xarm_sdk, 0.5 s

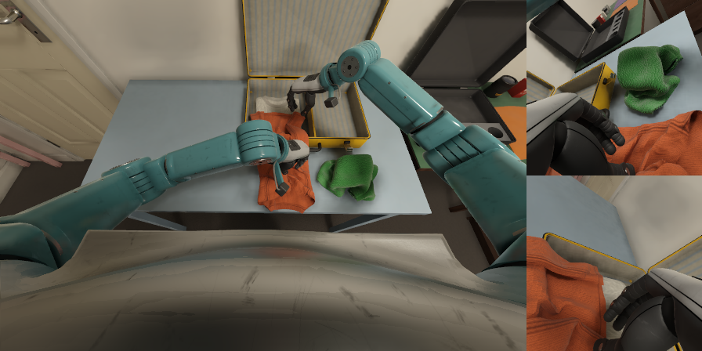R 570 -112 109, 1 0 -100, 61 79 0, 22, tips 15 28 124, 21 65 125, 4 65 125. L 362 -79 93, 0 0 -100, -60 80 0, 23, tips 15 -28 124, 21 -65 125, 4 -65 125. Base. Head 1 66. Camera 130 1 554, 41 0 -91, 1 -100 0
right.set_servo_cartesian([569.7, -111.6, 108.8, 179.9, 0.3, 142.3])
right.set_gripper_position(197)
right.move_thumb(15.0, 28.0, 124.2)
right.move_index(20.8, 65.5, 125.5)
right.move_middle(3.8, 64.9, 125.0)
left.set_servo_cartesian([361.5, -78.6, 92.9, -179.8, 0.1, -143.3])
left.set_gripper_position(200)
left.move_thumb(15.0, -27.9, 124.3)
left.move_index(21.4, -65.5, 125.2)
left.move_middle(4.2, -65.4, 125.4)
base.move(0.0, 0.0, 0.0)
head.move(0.6, 66.0)

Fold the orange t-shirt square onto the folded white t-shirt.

right.set_servo_cartesian([574.8, -121.1, 109.6, 179.9, 0.3, 132.5])
right.set_gripper_position(198)
right.move_thumb(15.0, 28.1, 124.2)
right.move_index(20.6, 65.4, 125.3)
right.move_middle(3.8, 65.0, 124.9)
left.set_servo_cartesian([441.4, -33.4, 112.6, -179.8, 0.0, -134.2])
left.move_thumb(15.2, -27.6, 124.2)
left.move_index(21.6, -65.0, 125.6)
left.move_middle(3.8, -64.9, 124.9)
base.move(0.0, 0.1, 0.0)
